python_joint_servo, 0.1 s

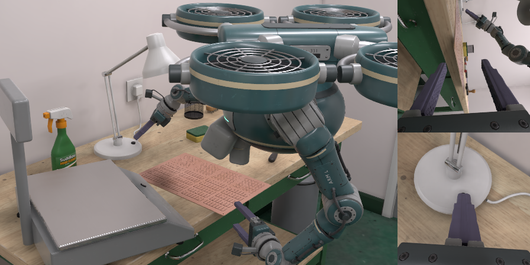R joints 10 53 13 44 -103 45 -47, 365 -585 900, 66 -14 -73, -19 -98 2, 0. L joints -37 -2 -12 75 106 -67 124, 79 -77 867, 31 -95 0, 0 0 100, 60. Torso joints 639. Camera 322 1207 1648, -9 -92 -38, -100 9 3
right.servo_j([0.179, 0.922, 0.229, 0.767, -1.801, 0.783, -0.818])
right.gripper.move(0.000)
left.servo_j([-0.650, -0.034, -0.211, 1.317, 1.856, -1.172, 2.164])
left.gripper.move(0.060)
torso.move(0.639)

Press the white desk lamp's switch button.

right.servo_j([0.250, 0.911, 0.203, 0.691, -1.803, 0.780, -0.869])
left.servo_j([-0.649, -0.034, -0.211, 1.315, 1.856, -1.173, 2.163])
